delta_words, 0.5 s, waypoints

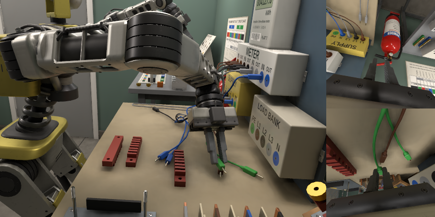R 142 291 510, 12 77 -63, 98 0 18, 12. L 130 68 1096, 64 77 -2, 4 0 100, 21. Base. Camera 334, 1 32 95, 100 -4 0

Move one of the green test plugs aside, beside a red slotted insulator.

R left 39 down 13 away 7 cw 13 close 12 L right 0 B500500500
